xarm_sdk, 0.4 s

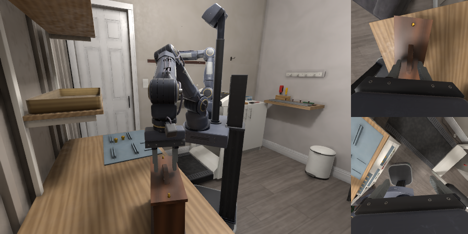R 388 -217 395, 0 0 -100, 0 -100 0, 110. L 21 717 205, 0 0 -100, 87 50 0, 44. Base. Camera -165 1108 471, 35 -90 -25, -93 -36 0
right.set_servo_cartesian([388.2, -217.1, 395.4, 179.9, 0.1, -0.1])
right.set_gripper_position(850)
left.set_servo_cartesian([21.0, 717.1, 204.9, 180.0, 0.0, 120.1])
left.set_gripper_position(343)
base.move(0.0, 0.0, 0.0)

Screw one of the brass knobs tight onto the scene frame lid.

right.set_servo_cartesian([388.1, -217.6, 395.4, 180.0, 0.0, -0.1])
left.set_servo_cartesian([53.7, 679.9, 260.4, 180.0, 0.0, 123.9])
